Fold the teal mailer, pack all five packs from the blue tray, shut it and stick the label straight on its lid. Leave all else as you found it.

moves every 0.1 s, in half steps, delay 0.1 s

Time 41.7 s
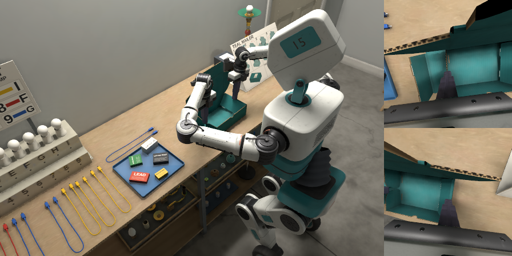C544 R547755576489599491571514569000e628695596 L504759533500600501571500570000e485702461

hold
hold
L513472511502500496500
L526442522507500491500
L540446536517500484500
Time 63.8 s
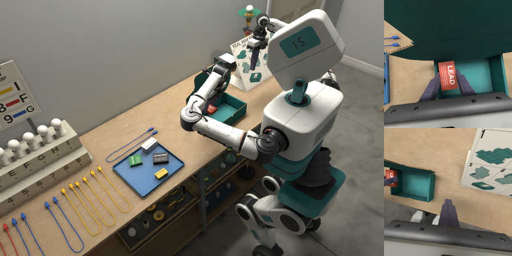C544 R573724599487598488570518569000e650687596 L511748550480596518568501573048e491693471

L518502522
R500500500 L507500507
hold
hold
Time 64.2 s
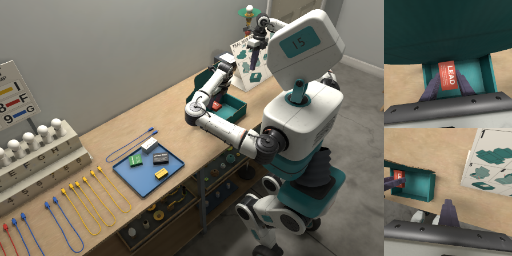C544 R573724599487598488570518569000e650687596 L516749556480596520571500571048e494693477

hold
L500536498
L500570498
L500582498
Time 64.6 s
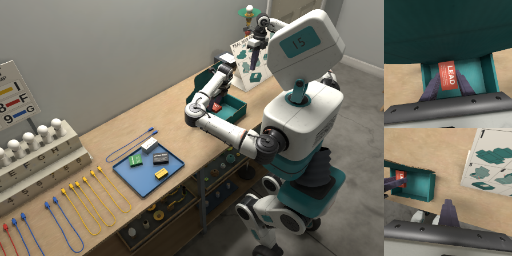C544 R573724599487598488570518569000e650687596 L516755556480596520571500571048e494695477

L500574500
L500562500
L500548500500500500510
L502526500500500500508
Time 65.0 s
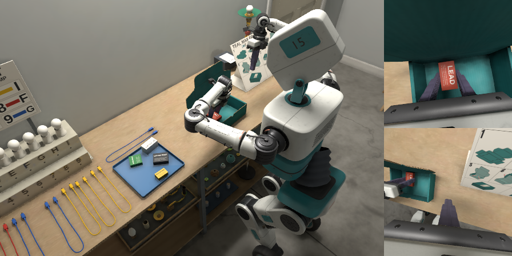C544 R573724600487598488570518569000e650687596 L516769556480596520571500571048e493703477

L502508500
hold
hold
hold
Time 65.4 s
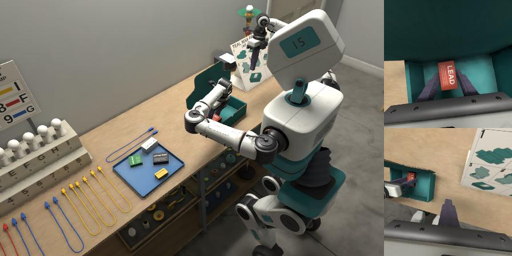C544 R573724599487598488570518569000e650687596 L516772556480596520571500571056e493704477

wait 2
L500456500
L498412498
L491396489500496500500
L477408474498492498500
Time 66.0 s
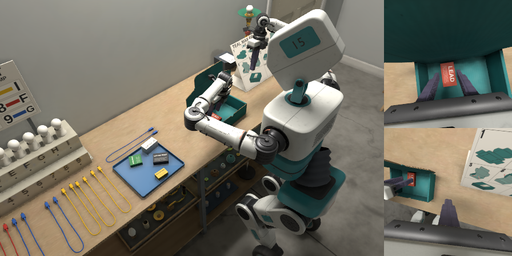C544 R573724599487598488570518569000e650687596 L516759555480596520570500571056e493700476

L457434454500484498500
L441462435500478500500
L432482424500474500500
L430494423498474500500
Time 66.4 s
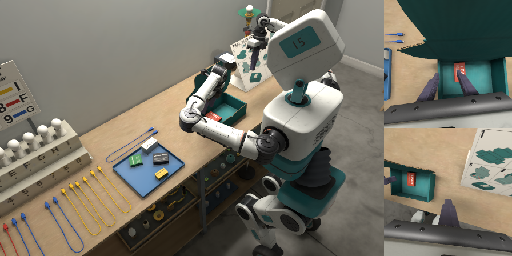C544 R573724599487598488570518569000e650687596 L506747544478596517561499580056e489693467

L430498423498474500500
L430500423498472500500
L430500423498472500500
L430500423498472500503
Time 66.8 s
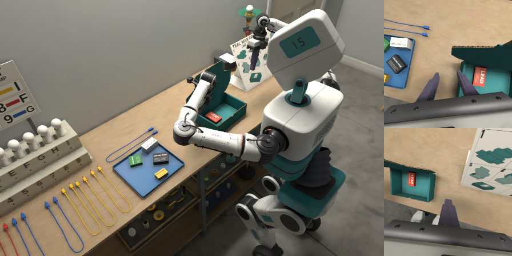C544 R573724599487598488570518569000e650687596 L490746527475596512543499590056e483693451

L428502425500474500500e493502426
L426504425500474500506e497502428
L426506427498474500500
L426508427498472500509
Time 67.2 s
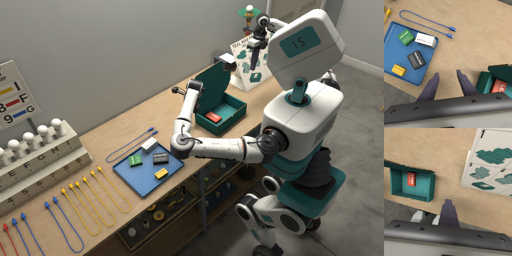C544 R573724599487598488570518569000e650687596 L475747511474596507524499597056e481694434

L424508427500472502500
L424508427500474502512
L426512427498474500500
L429518431498474500500
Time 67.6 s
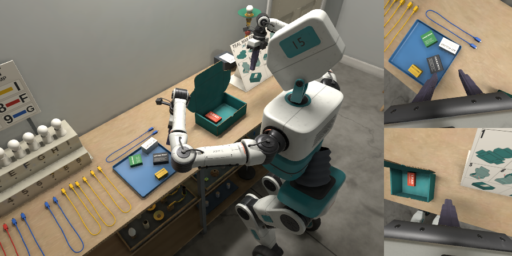C544 R573724599487598488570518569000e650687596 L458749495473596502504499600068e482697421

L442542445500480500500
L460558462500486500500
L480542480
L493514495498498502500
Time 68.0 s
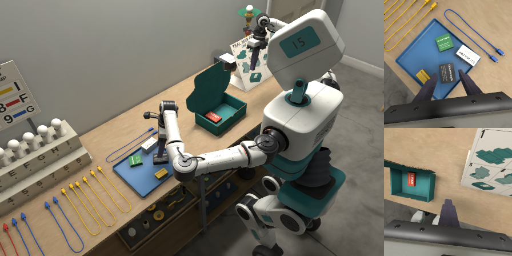C544 R573724599487598488570518569000e650687596 L447758484474596498490500600068e484701414

hold
hold
L500532500
L502560500
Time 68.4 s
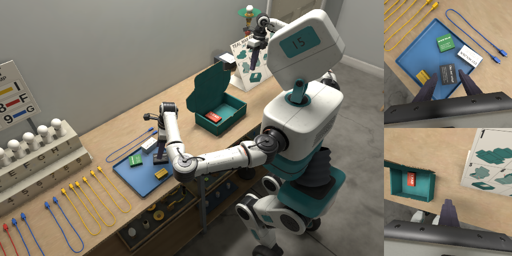C544 R573724599487598488570518569000e650687596 L447759484472596497490500600068e484702413

L500562500e502510496
L500546502
L500524502
L502510500
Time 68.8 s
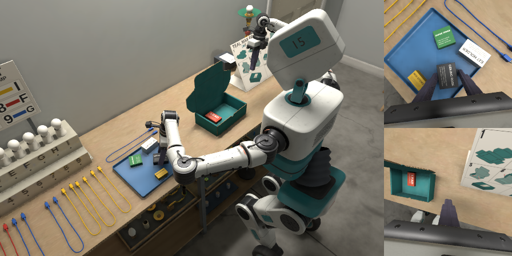C544 R573724599487598488570518569000e650687596 L447771484473596497490501600068e484704413

L500500500502498500500
L500500500502498500479
L500500500500500500500
hold
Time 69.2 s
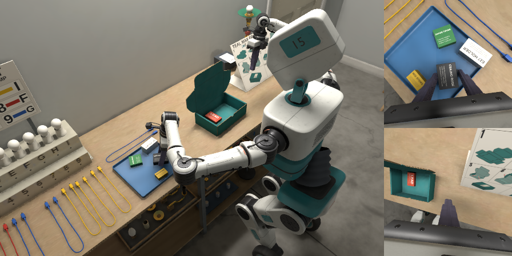C544 R573724599487598488570518569000e650687596 L447772484473596497489500599068e484704413

hold
hold
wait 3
L500454502
L505414506500502500500
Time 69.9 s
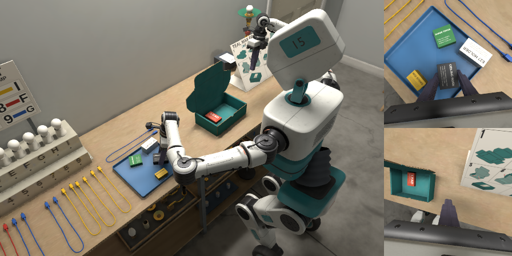C544 R573724599487598488570518569000e650687596 L447772484473596497490500599056e484704413

L524408522500506500500
L544428540500512500500
L560454556498518500500
L569474568500520500500
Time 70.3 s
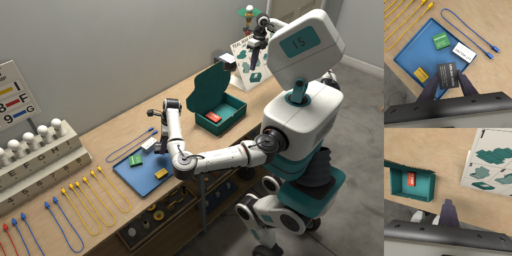C544 R573724599487598488570518569000e650687596 L452754489472596499495500600056e483700416

L573488571500522500500
L576490573500522498500e494484559
L576490573500522498500e496482563
L574490573500522500500e498488562
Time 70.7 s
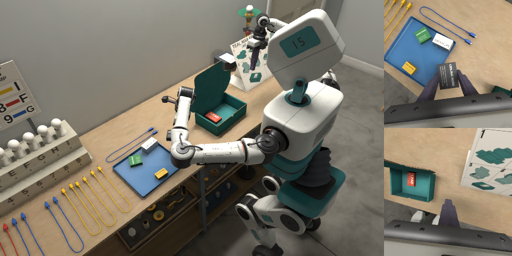C544 R573724599487598488570518569000e650687596 L468750504472596503511500599056e481697428

L573492571502522500500e503488568
L575492571502522498500
L574492573500522498500
L572494575500522500500
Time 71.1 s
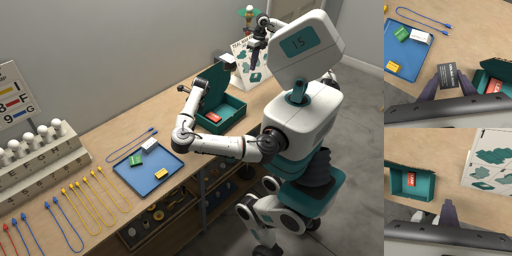C544 R573724599487598488570518569000e650687596 L484748519473596507527500596056e482694443

L572498577502522500500
L570500577502522500500
L568502578502522500500
L568502578502522500500
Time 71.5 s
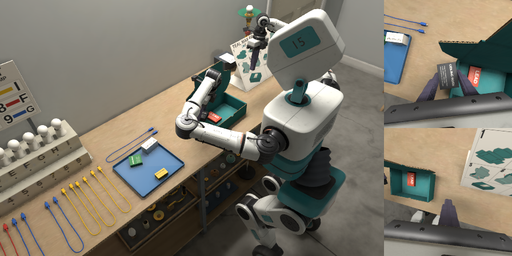C544 R573724599487598488570518569000e650687596 L500747536475596511542500591056e486692460

L568500578500524500500
L568500580500524500500
L568502580502522500500
L568502578502522500500
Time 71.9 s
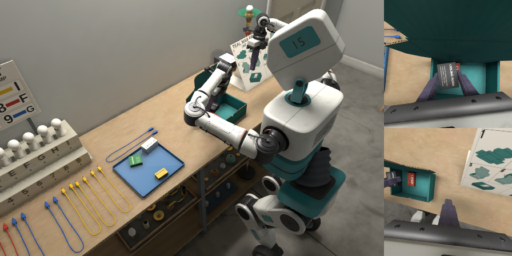C544 R573724599487598488570517569000e650687596 L514748553478596515557501582056e495692477

L563504572502520500500
L554508563502518500500
L534506541502512500500
L516502521502506500500
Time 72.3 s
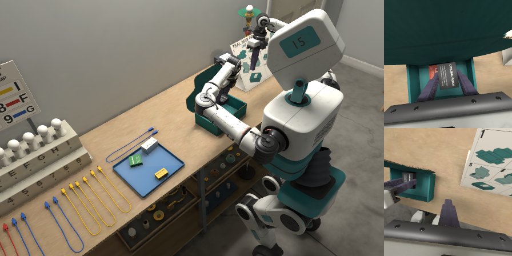C544 R573724600487598488570518569000e650687596 L528749569480596518569501572056e506692491

L505500508
hold
hold
L500500498
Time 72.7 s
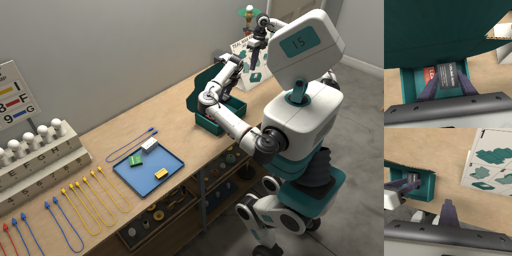C544 R573724599487598488570518569000e650687596 L530749572481596520571500571056e508692493

L500506498
L500536500
L500568500
L500580500
L500574500
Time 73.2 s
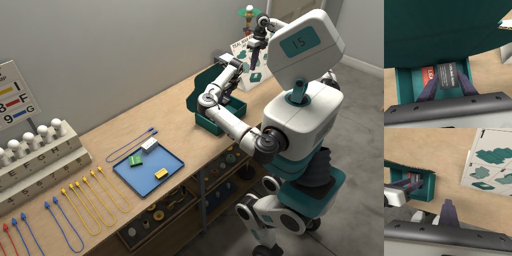C544 R573724599487598488570518569000e650687596 L530757571481596519571500571056e507696493

L500560500
L500546500500500500510
L500526500500500500508
hold
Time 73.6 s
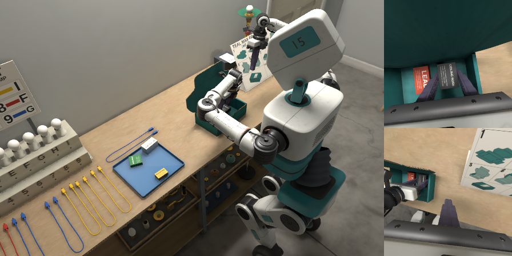C544 R573724599487598488570518569000e650687596 L530770571481596519571500571056e507703493

hold
hold
hold
L500500500
hold
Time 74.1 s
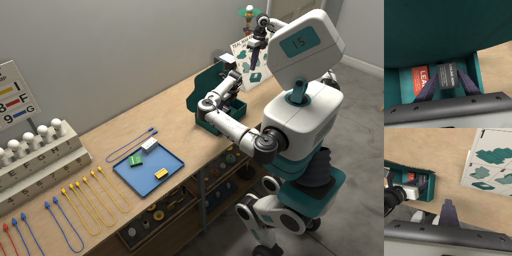C544 R573724599487598488570518569000e650687596 L530772571481596519571500571064e507703493

hold
L500456500
L498412498
L489396489500498500500
L475408474500492500500
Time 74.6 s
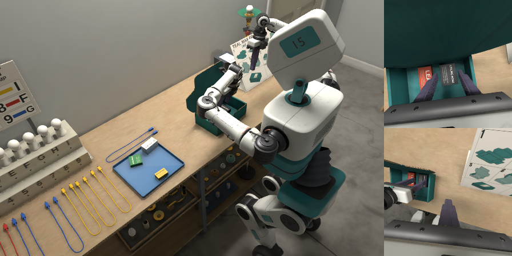C544 R573724599487598488570518569000e650687596 L530759571481596520571500571064e507699493

L455434454500486500500
L440464438500482500500
L429486429500478500500
L426494425498478500500
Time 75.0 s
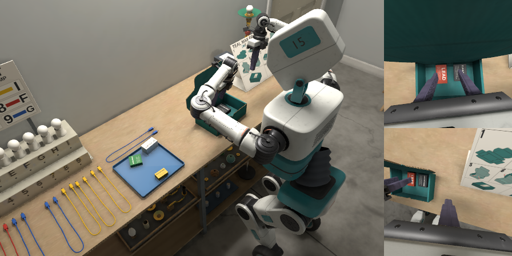C544 R573724599487598488570518569000e650687596 L519747560478596518562499578064e500691484

L426498425498478500500
L426500425498478500500
L424500425498476500500
L426500425498476500500
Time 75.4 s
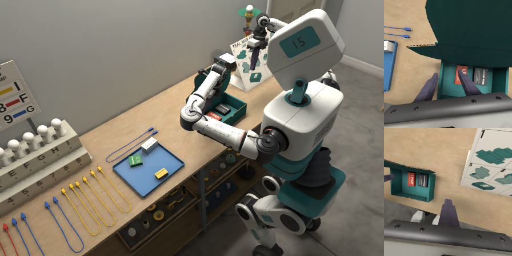C544 R573724599487598488570518569000e650687596 L503747544476596514548500587064e490691469

L426498425498478500500
L426498425498478500500
L426498425500478500500
L426500425500478500500
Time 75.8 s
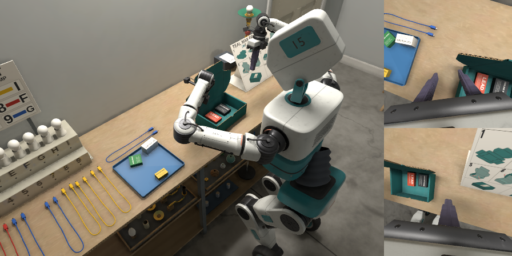C544 R573724599487598488570518569000e650687596 L487746527474596509533500594064e484693452

L424500427498478500500
L423500429498476500500
L419502434498476500500
L413504438500478500500
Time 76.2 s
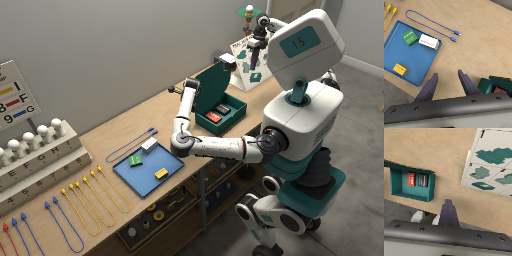C544 R573724599487598488570518569000e650687596 L470746512473596505516500599064e481695436

L410504445500478500500
L409506449500476500500
L409506453498478502500
L407506453498478502500
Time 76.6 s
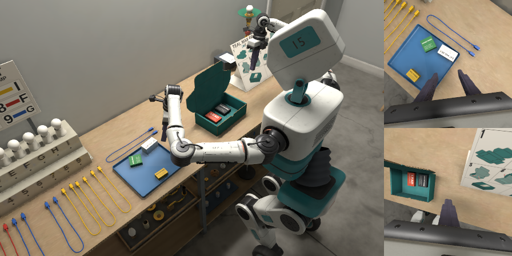C544 R573724599487598488570518569000e650687596 L451747500473596500499500600064e482697427

L405506453500478502500e501498492
L405508453500478502500e500496500
L405508455500478502500
L409516459500478502500
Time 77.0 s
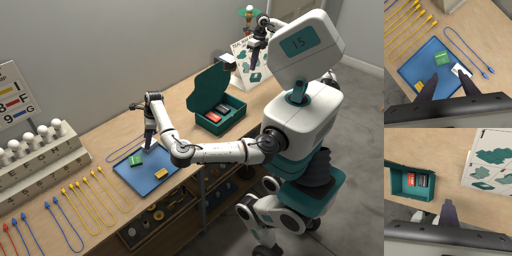C544 R573724599487598488570518569000e650687596 L430749489474596495482500598064e482697426

L428540467500482502500
L449558477500488502500
L473544489
hold
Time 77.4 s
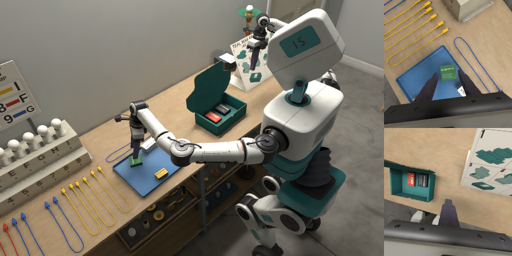C544 R573724599487598488570518569000e650687596 L416758482475596492471500596064e481699430

L500500502
hold
L500504500
L500530502
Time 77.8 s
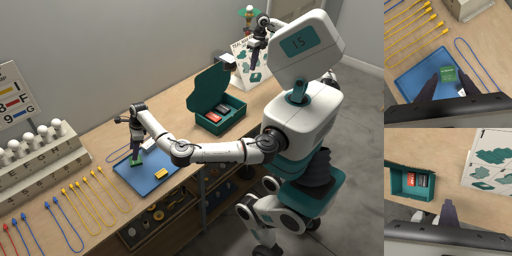C544 R573724599487598488570518569000e650687596 L416759482474596492471500596064e481700430

L500558502500498500500
L500562502
L500546502500498500500
L500528500
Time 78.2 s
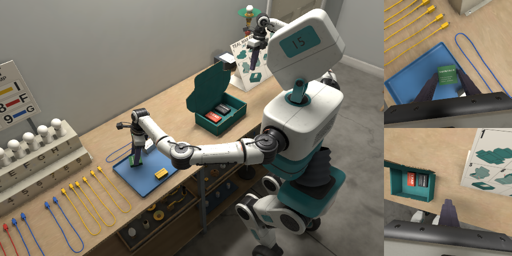C544 R573724599487598488570518569000e650687596 L416768483474596492470500595064e481704430

L498520500500500500484
hold
hold
hold
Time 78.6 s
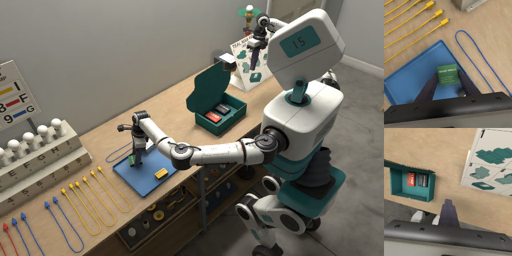C544 R573724599487598488570518569000e650687596 L416772483474596491470500595058e481705430

hold
hold
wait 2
L500454500
L506412503
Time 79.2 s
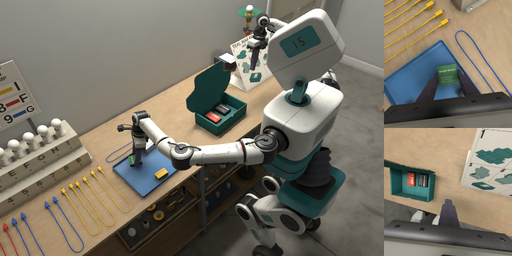C544 R573724599487598488570518569000e650687596 L416771483474596491470501595057e481705430

L530406515500506500500
L557430529500514500500
L576456541500520500500
L589476545500522498500
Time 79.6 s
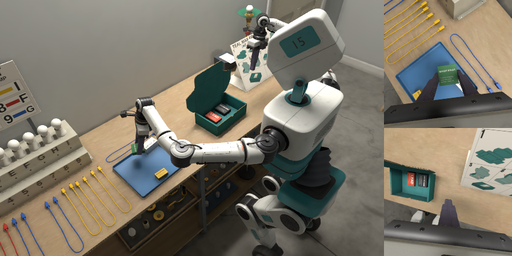C544 R573724599487598488570518569000e650687596 L424753487472596494476499597057e481699428

L593488549500522498500
L595492549500522498500e500490504
L595492549500522498500
L595492551500522498500
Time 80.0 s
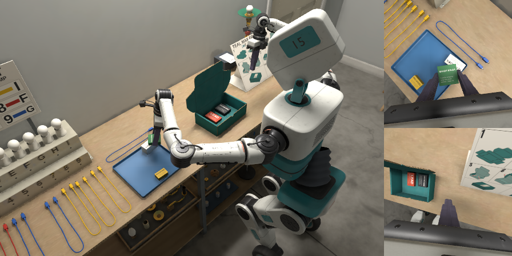C544 R573724599487598488570518569000e650687596 L444750497472596498493500600057e482697426

L594492553500524498500
L592494553500524498500
L590494557500524498500
L587496562500522498500
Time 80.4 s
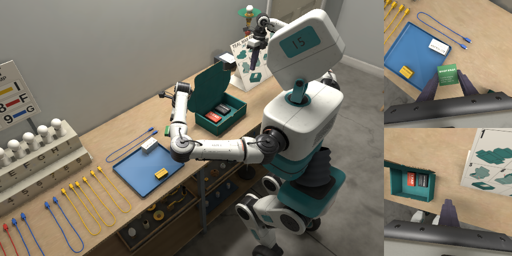C544 R573724599487598488570518569000e650687596 L464748509472596503511500599057e481696432

L583498566500522498500
L579500571500524498500e506490564
L578502573500524500500e511488569
L576502573500522500500e515490571
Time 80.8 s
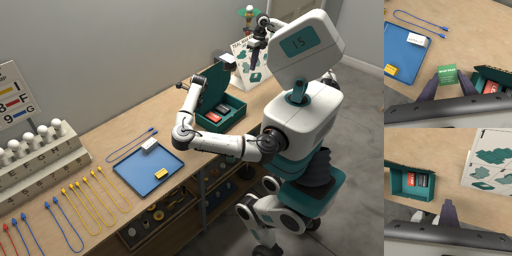C544 R573724599487598488570518569000e650687596 L482747524473596507528500596057e482694445

L576502575502522500500
L576500575502524500500
L576500575502524500500
L576500575500522500500
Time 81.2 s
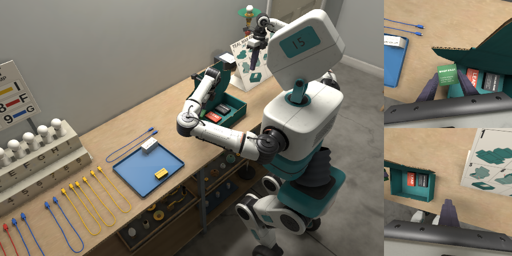C544 R573724599487598488570518569000e650687596 L499748540475596512544501590057e486692461

L576502575500522500500
L576502575502524500500
L574500573502524500500
L574500573502522500500
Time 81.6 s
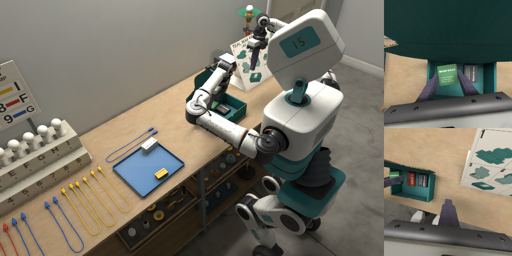C544 R573724599487598488570518569000e650687596 L516748556477596516559501581057e495692478

L571504569502520500500
L562508558502518500500
L538506538502514500500
L518502520
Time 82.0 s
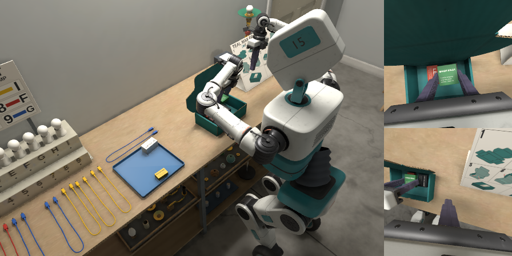C544 R573724600487598488570518569000e650687596 L530749570480596519570501572057e506692491

L507502507
hold
hold
hold
L500540498
